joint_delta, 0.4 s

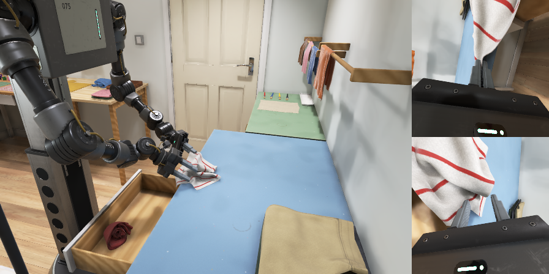R joints 33 10 -104 75 40 -46 -31, 500 13 836, 79 27 -56, 54 13 83, 45. L joints -14 16 -15 78 -9 16 -76, 443 220 818, 88 -40 -26, -28 0 -96, 2. Torso joints 926. Base. Camera 796 -821 1410, -25 87 -42, 96 27 0

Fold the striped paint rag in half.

R513501497506489491511501 L514509504496493495510498 B500500500
